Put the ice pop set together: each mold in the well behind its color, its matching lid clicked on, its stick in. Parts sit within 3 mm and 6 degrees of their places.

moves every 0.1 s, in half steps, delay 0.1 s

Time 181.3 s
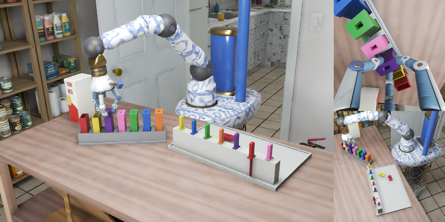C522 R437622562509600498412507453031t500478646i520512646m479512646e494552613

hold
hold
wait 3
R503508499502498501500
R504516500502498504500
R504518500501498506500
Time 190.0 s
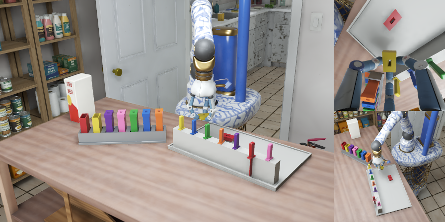C522 R527622549499600507459506409029t500477646i521512646m482511646e531535622

R423450513499538502500
R419472515499538502500
R419488515499538502500
R420496514499538502500
R420502514500540500500
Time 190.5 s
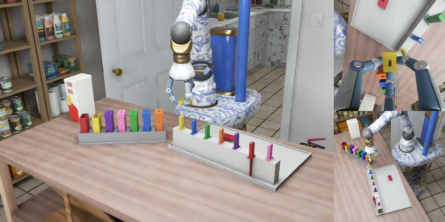C522 R507610552501600505432504426029t500478646i521512646m482511646e528534626

R419504515500540500500
R419506515499538502500
R422504515499538502500
R422504515499538502500
R419504515499538502500
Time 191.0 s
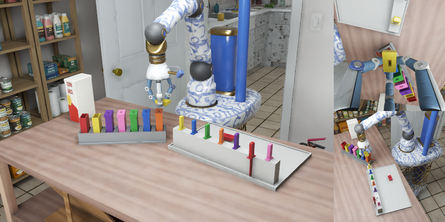C522 R487611556503600504411504454029t500478646i521512646m482511646e522535624

R419506515498538499500
R420504514498538499500
R420504514500538500500
R422504515500538500500e473520476
R422504515500538500500
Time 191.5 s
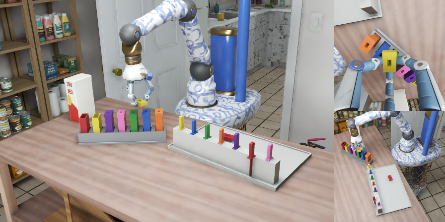C522 R466612560505600502401505488029t500478646i521512646m482511646e514539620

R420504514499538502500
R420506514500538500500i489492495
R420506514500538500500
R420508514500538500500
R420510514500538500500
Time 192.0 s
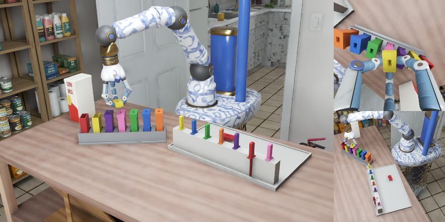C522 R445613563507600501403506522029t500477646i521512646m482511646e504546614

R425516514500538500500
R430522513500534500500
R450526509500524500500
R470530507500514500500
R489520503
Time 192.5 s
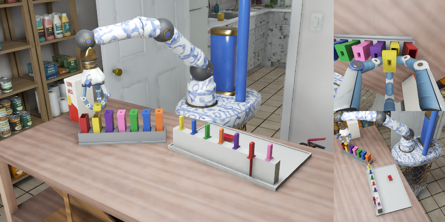C522 R427618566508600499414507550029t500477646i521512646m482511646e491557611

hold
hold
hold
hold
R500504500499502502500
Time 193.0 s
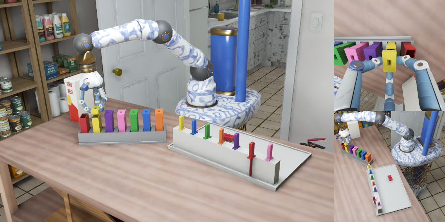C522 R426620567507600498415507553029t500477646i521512646m482511646e490558610

R500506500497502501500
R500506500497502501500m509495496
R499508502
R499512502
R500516500
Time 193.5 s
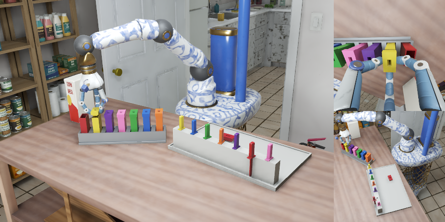C522 R425622567507600497416507554029t500477646i521512646m482511646e490557611

R500516500
R500512500
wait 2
Rt500506498i491494496m506496497
Rt500502499i497498499m502498499
Rt500499500i501500500m499500500
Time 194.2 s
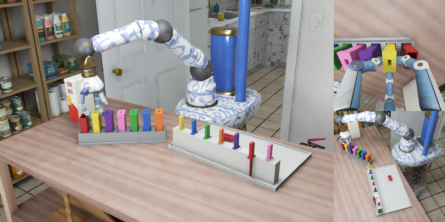C522 R425625566507600497416507554029t500477646i521512646m482511646e490557610

Rt500499500i501501500m499501500
Rt500498500i502501500m499501500
Rt500498500i502501500m498501500
Rt500496500i503502500m497502500
Rt500498500m497502500
R500500500t500498500i501501500m496502500
Rt500499500m496502500
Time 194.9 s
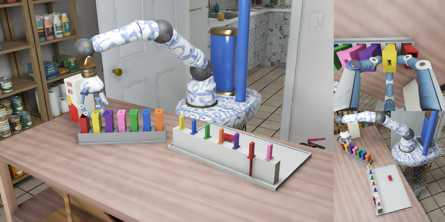C522 R425625566507600497416507554038t500472646i525514646m479513646e490557610

Rt500498500
hold
R500496500
R500482500
R500470500
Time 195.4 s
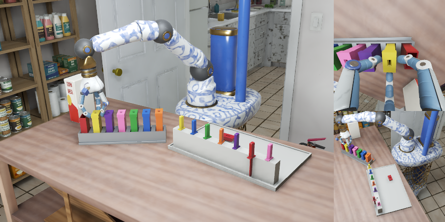C522 R425625566507600497416507554042t500471646i525515646m475515646e490557610

R500472500
R499480497
R500490481497500505500
R500496462495498508500
R501498453494498510500
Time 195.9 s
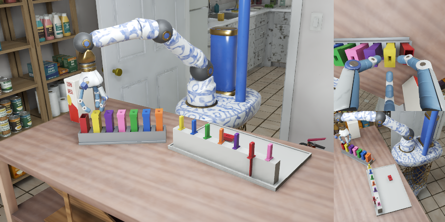C522 R425619565506600496416507554043t500470646i525515646m475515646e490557611

R499500460495498508500
R500508477496498507500
R501514491
R500520500
R500526500m499500501
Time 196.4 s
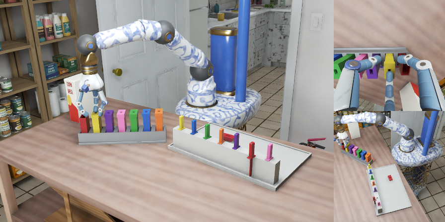C522 R425620557499600492415503552042t500470646i525515646m475515645e492558608

R499532497
R500536496m495501505
R499536494m493502506
R498534492m491503508
R499534490m488504509
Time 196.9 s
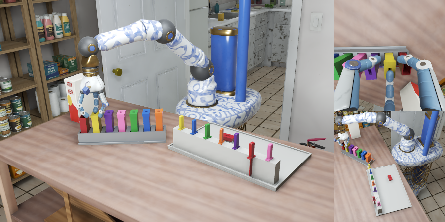C522 R425622558498600493415502552038t500470646i525515646m481513641e493558608

R500528488m486504510
R500504488m484505511
R497480489m482505511
R497476493m483504508
R500478504498500496500m487503504
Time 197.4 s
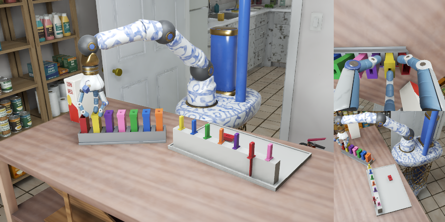C522 R425621557498600494415502552041t500470646i525515646m477515646e492558608

R502486520502500494500m494501501
R499498535505500489500m507498496
R498506544509500486500m511497495
R499506539507500488500
R500504523504500493500
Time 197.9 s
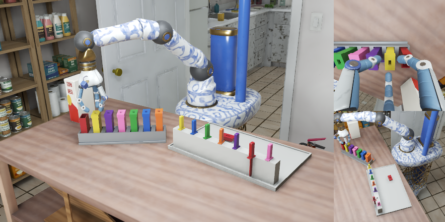C522 R425618563505600496415506552046t500470646i525515646m469516649e490558610

R500502507502500497500
Rm501500499
R500500500
hold
hold
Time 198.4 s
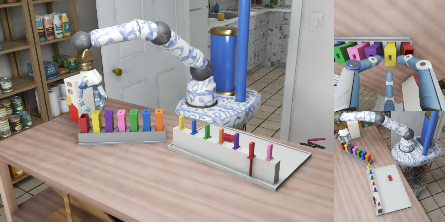C522 R425618566508600499415508552043t500470646i525515646m474515647e488559610

hold
R500514500502498501500
R502526501
R500532500
R500528500
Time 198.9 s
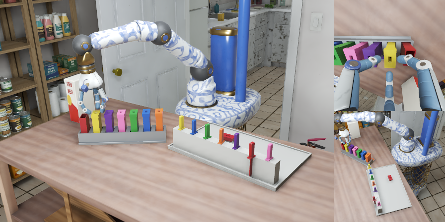C522 R425621566508600499415507552043t500470646i525515646m474515646e489559610

R500516500
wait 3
Rt500502500i498499500m502499500
Rt500504500i497498500m504498500
Ri497498500
Rt500504500i497498500m504498500
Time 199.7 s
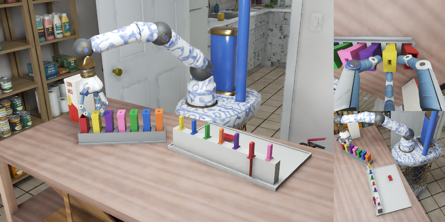C522 R425625566508600499415507552041t500471646i524514646m475515646e489559610

Rt500504500i496498500m504498500
Rm504498500
Rt500499500i501500500m504498500
Rt500501499i498498499m502499499
Rt500505498i493495497m506496497
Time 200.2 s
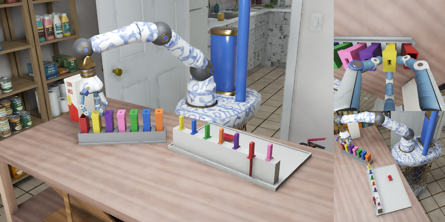C522 R425625566508600499415507552033t500476647i522513647m480512647e489559610

Rt500508498i490495496m508495496
hold
hold
Ri492495497
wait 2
R500492500
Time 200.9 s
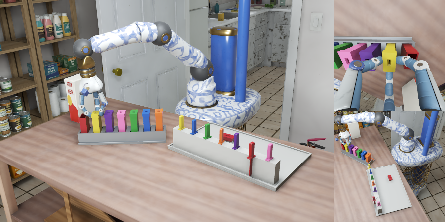C522 R425625566508600499415507552030t500477646i520512646m481511646e489559610

R500484500
R500482500
R500486500
R500492500
hold
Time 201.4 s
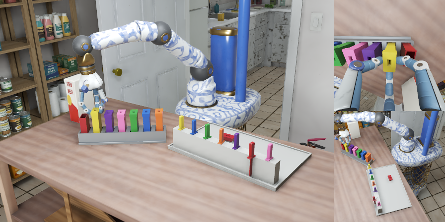C522 R425622566508600499415507552030t500477646i520512646m481511646e489559610

hold
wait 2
R501506503500498500500
R501514503498498499500i492494496m508497497
R501518503497498498500
R499516502
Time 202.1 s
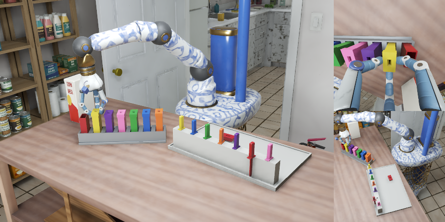C522 R425623566508600499414508551030t500477646i520512646m481511646e489559610

R499508502
hold
R500502500
hold
Rt500505498i494496498m505497498
Rt500502499i498499499m502499499
Rt500499500i501500500m499500500
Rt500498500i501501500m499501500
Rt500498500i502501500m498501500
Rt500497500i502501500m498501500
Rt500496500i504502500m496502500
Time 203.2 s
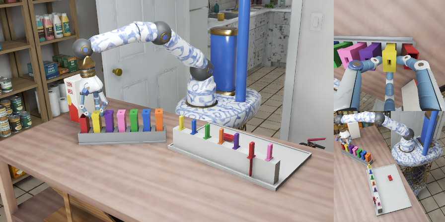C522 R425625566509600498414509550033t500475646i522513646m480512646e489559610

Ri503501500
Ri502501500m497502500
Rm498501500
hold
Rm499500500
R500496500
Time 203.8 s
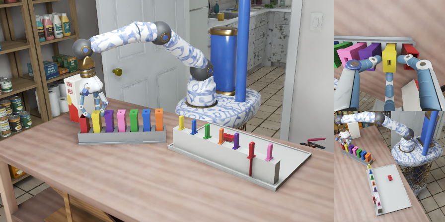C522 R425625566509600498414509550042t500471646i525515646m476515646e489559610

R500478500
R506458499499498502500
R533452497498496503500
R565460491495494504500
R593472488495492504500
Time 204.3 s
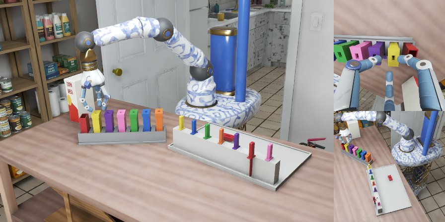C522 R427619566508600497413508549042t500471646i525515646m475515646e491556611

R606482486496492507500
R611490485496490507500
R614494484494490506500
R612496483494490506500
R611496485496490507500
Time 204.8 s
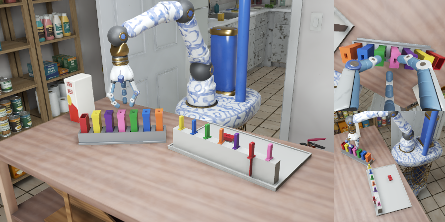C522 R457614562502600492409505541042t500471646i525515646m475515646e512539620

R612498483496490507500
R612498483496490507500
R611498485496490507500
R611498485496490507500
R612498483496490507500
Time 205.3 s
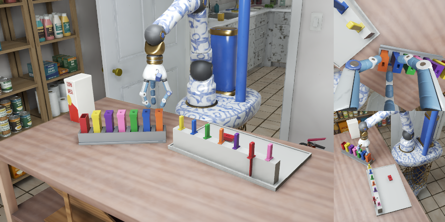C522 R486614558495599488405499532042t500471646i525515646m475515646e527531632

R611498482496490507500
R611498482496490507500
R611498485496490507500
R611500485496490507500
R612502483496490507500
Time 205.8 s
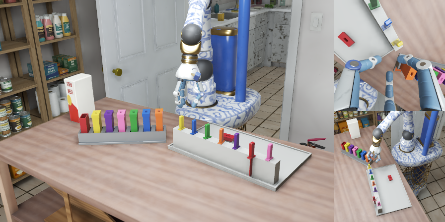C522 R515614553489598483403494524042t500471646i525515646m475515646e533529640

R611512482496490507500
R607526484497492508500
R596548487498492506500
R583566488497492505500
R559582492498494503500
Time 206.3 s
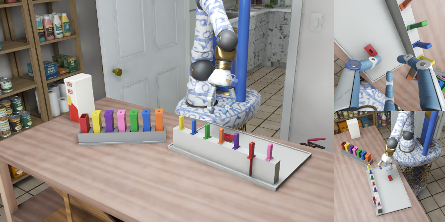C522 R542621549484597480402487517042t500471646i525515646m475515646e539530637

R538588496499496502500
R518574497
R504552500
R499526502498500499500
hold
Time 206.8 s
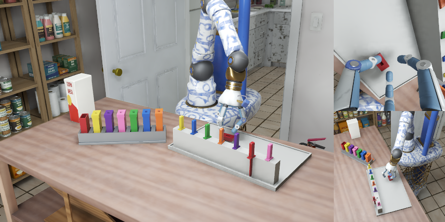C522 R549639548483596479402486515042t500471646i525515646m475515646e543533627

R500500500
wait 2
R499516502t500494500i505503500m494503500
R499530502498500499500t500488500i510506500m489506500
R500536500t500486500i512507500m487507500
R500530500
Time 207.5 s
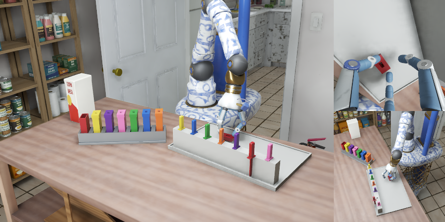C522 R549643548483596478402486515052t500466646i529517646m471517646e544534625

R500518500
Rt500498500
hold
hold
Rt500505500i496498500m504498500
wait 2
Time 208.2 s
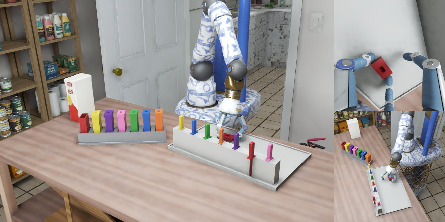C522 R549647548484596478402487515071t500457646i537522646m462522646e545535623

Rt500505500i496498500m504498500
Rt500505500i496498500m504498500
Ri496498500
Rt500501500i499499500m501499500
Rt500504499i495497499m506496499
